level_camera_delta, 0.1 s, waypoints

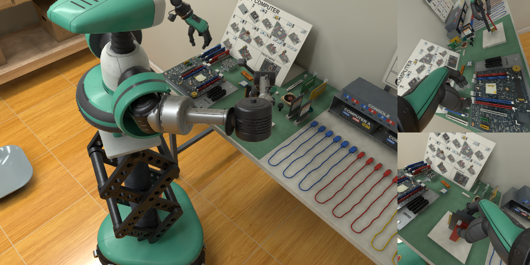R 208 964 1067, -30 94 14, 62 8 78, 22, tips 15 29 124, 23 66 125, 6 66 125, -10 43 56, -22 42 51. L -6 940 1389, 0 100 2, -95 0 31, 33, tips 15 -23 125, 23 -71 125, 6 -71 126, -10 -40 66, -21 -39 60. Base. Camera 1964, -1 74 67, 100 1 0

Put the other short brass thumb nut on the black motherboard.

R500508501501500498486t502523492i499489497m499489495r500500500l500500500 L500500500500500500499t500500500i500500500m500500500r500500500l500500500 B500500500
